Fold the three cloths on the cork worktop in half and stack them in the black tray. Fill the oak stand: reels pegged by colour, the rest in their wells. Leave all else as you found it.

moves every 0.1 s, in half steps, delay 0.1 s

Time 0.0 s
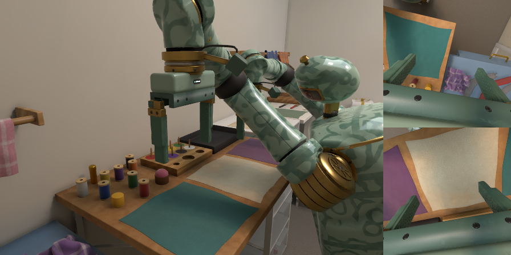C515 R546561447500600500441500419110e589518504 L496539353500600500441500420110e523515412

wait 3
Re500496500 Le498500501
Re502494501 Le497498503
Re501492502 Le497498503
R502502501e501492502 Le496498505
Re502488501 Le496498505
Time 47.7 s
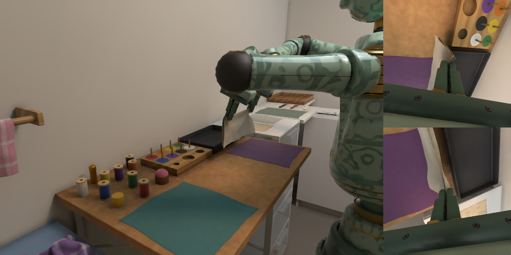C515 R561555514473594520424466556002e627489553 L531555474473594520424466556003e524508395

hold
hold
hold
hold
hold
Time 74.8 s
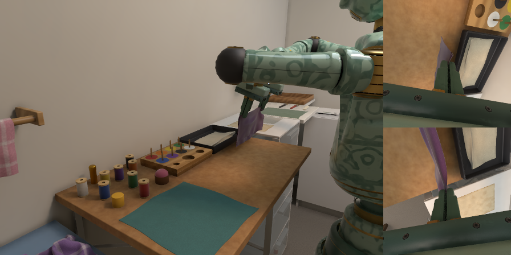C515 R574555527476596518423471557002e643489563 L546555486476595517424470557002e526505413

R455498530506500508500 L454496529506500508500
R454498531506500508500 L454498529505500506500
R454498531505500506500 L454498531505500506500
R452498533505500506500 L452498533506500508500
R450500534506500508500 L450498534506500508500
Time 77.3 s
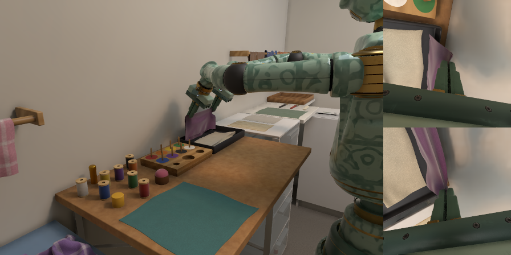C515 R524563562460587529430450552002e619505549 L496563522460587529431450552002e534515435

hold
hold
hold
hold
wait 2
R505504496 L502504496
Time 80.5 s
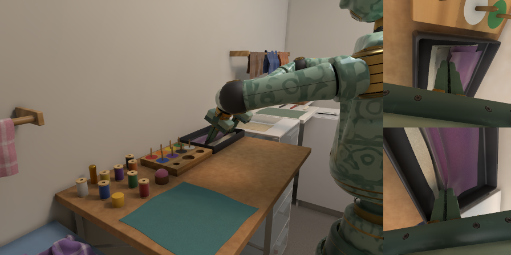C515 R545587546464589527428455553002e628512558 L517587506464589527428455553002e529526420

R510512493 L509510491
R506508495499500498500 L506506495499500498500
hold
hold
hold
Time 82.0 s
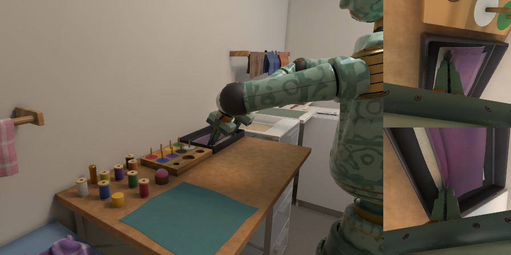C515 R547590545465590526428456553002e628513558 L518589505465590526428456553002e530528419

hold
R502500499499500498500
R505500496498500497500 L505500496498500497500
R510498493495500494500 L508500494495500494500
R511496492494500492500 L511496495494500492500
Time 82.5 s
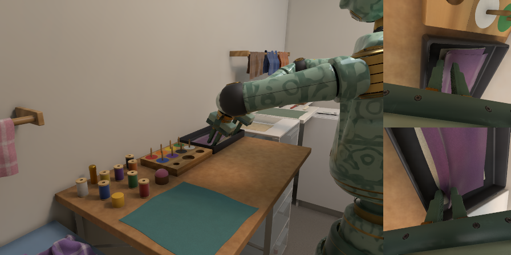C515 R547590544466590526427457554015e628513558 L519590504466590526427457554015e529528419

R511494492493500490500 L512494493493500490500
R511492492490500490500 L511492492490500490500
R510488493490500490500 L509488491490500490500
R508482494493500490500 L509482491493500490500
R509476491494500492503 L510476493494500492503
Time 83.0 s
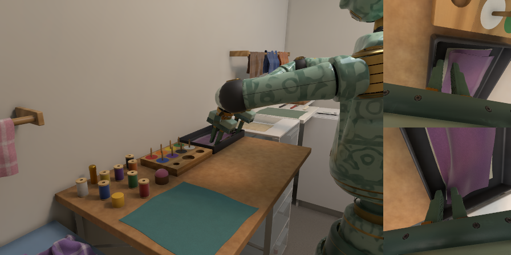C515 R550588542474595519424468556015e629512558 L521588502474595519424468557015e529525420

R510466490494500492500 L510468490495498494500
R513462491494500492504 L513462491495500494504
R517462485495500494500 L514462485495500494500
R519464479495500494508 L516464478495500494508
R523456471494500492500 L525458470494500492500
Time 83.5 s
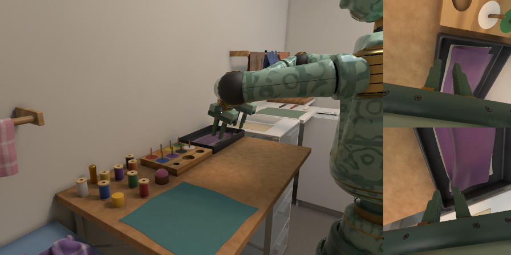C515 R553580540481597514422476558023e629506558 L525579500481597514422476558022e528520420

R531452460493500490508 L531454460491500491509
R534460455493500490500 L533460456490500490500
R535474452493500490504 L534474455492500489504
R536488451493500490500 L536490454493500490500
R536496451494500492504 L536498451494500492504
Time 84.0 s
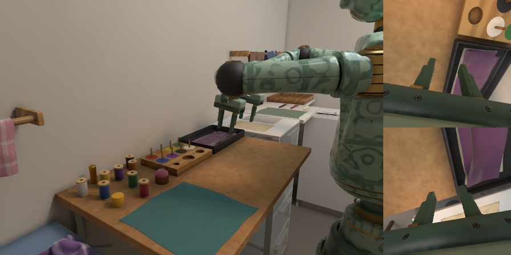C515 R561569529488599508420486559043e631499559 L532569489489599508420486559043e526514413

R538502450494500492500 L540500449494500492500
R538504447495500494504 L540502449495500494504
R542506445495500494500 L540506446495500494500
R542508445495500494503 L540510446494498492503
R538510447495500494500 L540512449494500492500
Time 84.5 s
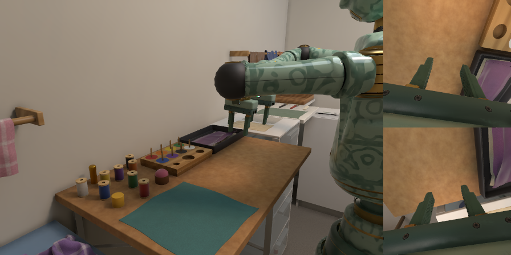C515 R572570515495600503420494559051e630499558 L542569476495600504420494559051e525514404

R533512454495500494500 L534512455495500494500
R526510464496500495500 L527510466496500495500
R518508477498500497500 L518508477e501500487
R511504487 L511504487497500500500e499494496
hold
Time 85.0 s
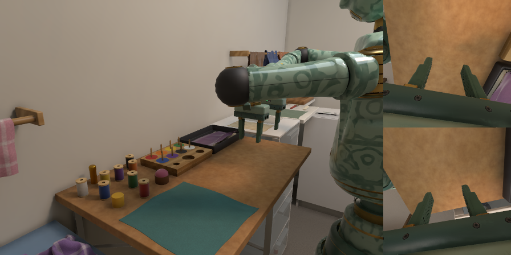C515 R579573504499600500420499560054e628501557 L550573465500600501420499559054e525516397

L500500500499500498500
L500500500
hold
B500503500
B500509500
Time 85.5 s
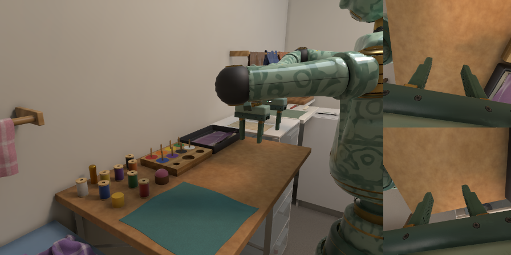C515 R580573504500600500420500559054e628501557 L551573464500600500419500559054e525516397

B500515500
B500522500
B500528500
B500533500
B499539500
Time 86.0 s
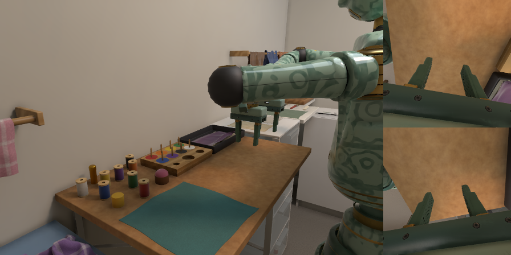C515 R574573496500600500420500559054e622501549 L545573457500600500419501559054e519516389

B499544500
B500548500
B500551501
B499555501
B499557500
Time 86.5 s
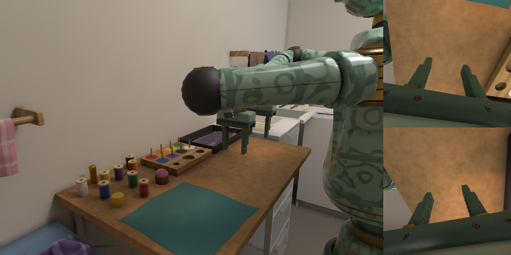C515 R560573476500600500420500559054e607501529 L531573437500600500419501559054e504516369

B499559500
B499560500
B500560500
B500559501
B499557501
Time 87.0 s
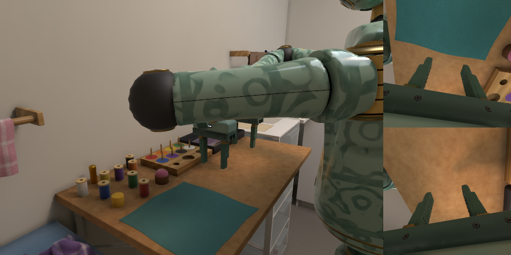C515 R541573450500600500419500559054e589501503 L512573410500600500419500559054e486516343

B499555500
B499553500
B499549500
B500545500
B500540501
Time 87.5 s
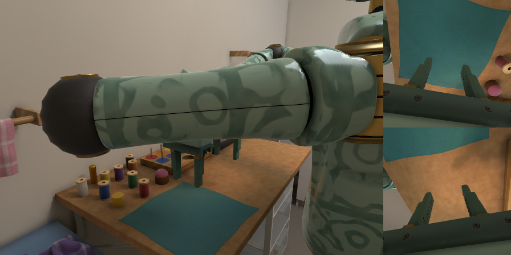C515 R523573426500600500419500559054e571501479 L494573386500600500419501559054e469516319

B500535501
B500529500
B500524500
B499518500
B499511500
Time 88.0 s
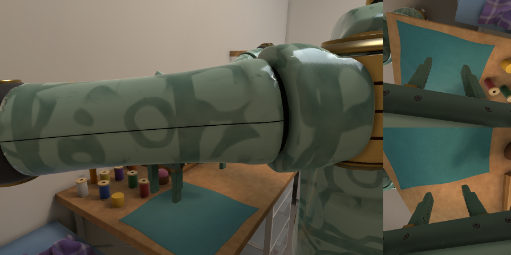C515 R513573411500600500419500559054e560501464 L484573371500600500419501559054e458516304

hold
hold
hold
hold
hold
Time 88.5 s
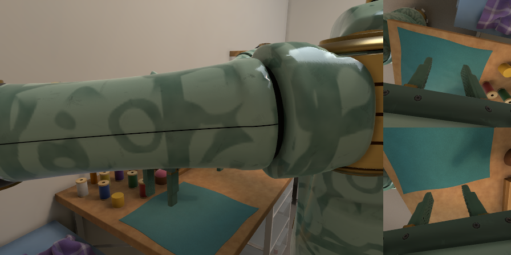C515 R511573409500600500419500559054e559501462 L482573369500600500419501559054e456516302

R504512499 L503512500
R509526499500500500496 L506524501500500500496
R510538497 L506538501
R511546495 L504546499
R509550496 L504550499500502500497
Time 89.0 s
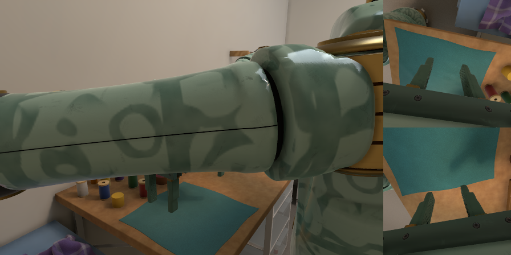C515 R513578408500600500419500559050e559504462 L483578369500600499419501559050e457519302

R506552498 L503550500
R502546499500502500500 L501546502
R500538500500502500497 L500538500
R501528502500500500500 L502530499
R503518500 L502520499
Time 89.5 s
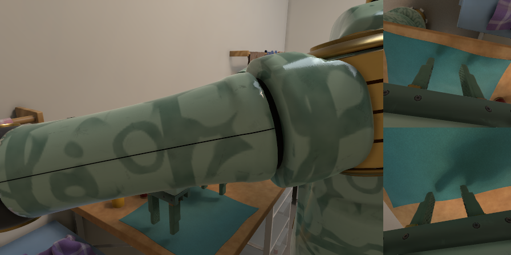C515 R513591408500600500420500560047e558513461 L483591369500600499420501560047e458526303

R500510500
L500502500
hold
hold
hold
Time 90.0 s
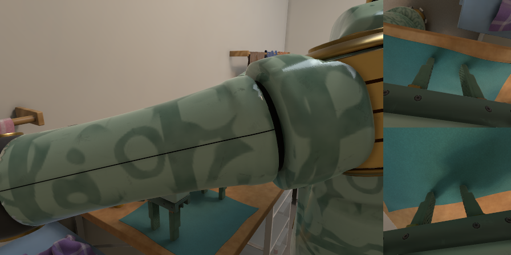C515 R514594408500600500420500560047e557514461 L483594369500600499420501560047e458528303

hold
R502498499
R500498497 L500498497
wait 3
R500502500 L500502500
R500504500 L500504500
R502506499 L500506500
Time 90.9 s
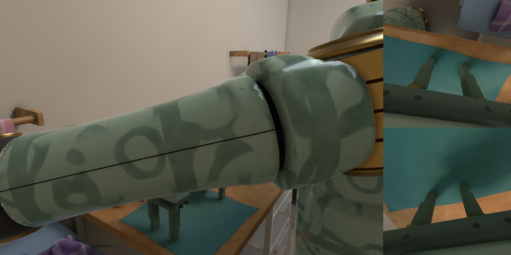C515 R513594408500600500420500560047e557514461 L483594369500600499420501560047e458528302

R502506499 L502506499
R502508499 L502508499
R502508499 L502508499
hold
hold
hold
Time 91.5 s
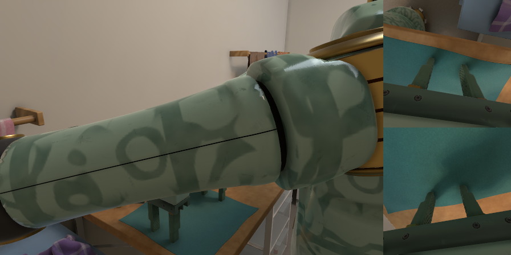C515 R513595408500600500420500560046e557515461 L483595369500600499420500560047e458528302

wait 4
R502506499
R502506499499500498495 L502506499502500499494
hold
hold
hold
R503506500500500500494 L500506500500500500495
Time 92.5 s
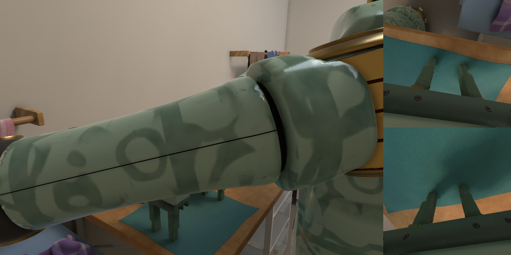C515 R513595408500600500420500560042e557515461 L483595369500600500420500560042e458529302

hold
hold
hold
R502506499499500498494 L500508500500500500494
hold
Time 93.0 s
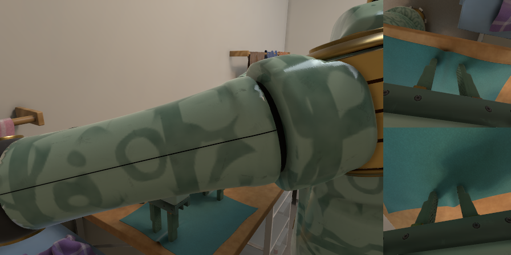C515 R513595408500600500420500560031e557515461 L483595369500600500420500560032e458529302

L500506500
hold
R503508500500500500495 L500506500500500500494
hold
R503506500
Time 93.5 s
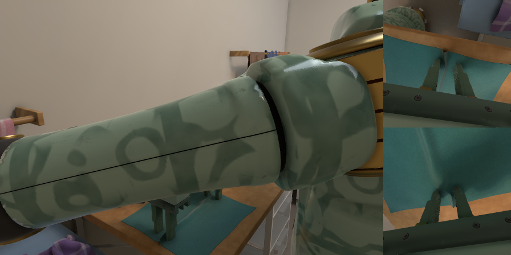C515 R513595408500600500420500560026e557515461 L483595369500600499420501560026e458528302

hold
R503506500500500497494 L500508500502498499494
R503508500
L500506500500500500500
hold
R502506499500500500494 L500506500499500498495
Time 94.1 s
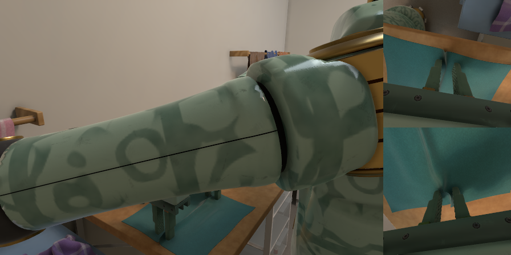C515 R513595408501600500420501560021e557515461 L483595369500600500420500559021e458529302

hold
hold
hold
R503506500499500498495 L502508499500500500494
hold
